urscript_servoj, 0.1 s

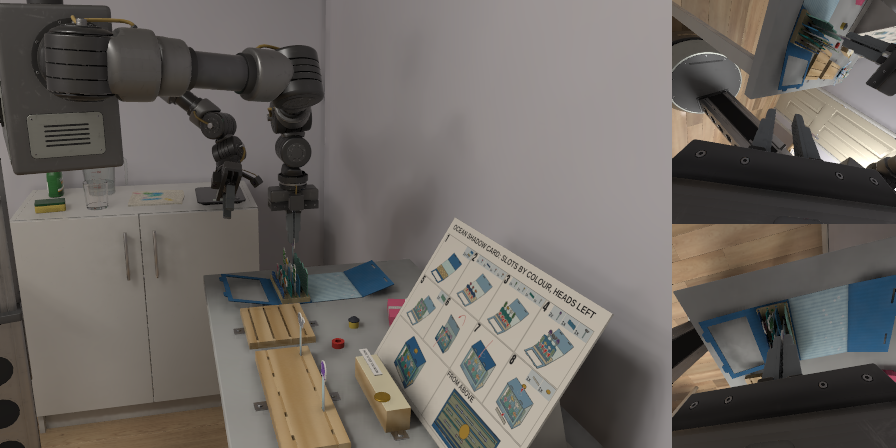R joints 87 -3 -116 74 -64 4 91, 530 -18 117, 0 0 -100, 98 -22 0, 2. L joints 77 45 -116 90 -29 42 -44, 444 191 140, -30 -77 -56, 4 -60 80, 24. Torso joints 872. Base. Camera -68 -1323 602, 46 84 -30, 88 -48 1
servoj([1.5105, -0.0492, -2.0236, 1.2839, -1.1209, 0.0685, 1.5836]) # right
rq_move(251) # right
servoj([1.3522, 0.7871, -2.0273, 1.5743, -0.5071, 0.7290, -0.7666]) # left
rq_move(199) # left
set_torso([0.872])
set_base([0.000, 0.000, 0.0000])

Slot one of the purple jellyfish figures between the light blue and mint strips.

servoj([1.5114, -0.0453, -2.0222, 1.2915, -1.1222, 0.0659, 1.5864]) # right
rq_move(255) # right
set_base([0.000, 0.000, -0.0001])
